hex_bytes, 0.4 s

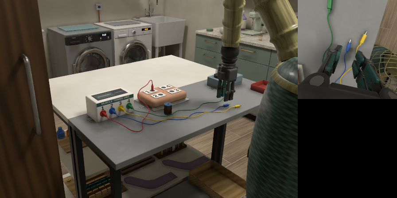R 381 553 1320, 0 100 1, 48 0 -88, 40. Base. Camera 1478, 0 40 92, 100 0 0

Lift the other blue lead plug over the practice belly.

7F27FB8EB800800800BB7800800800
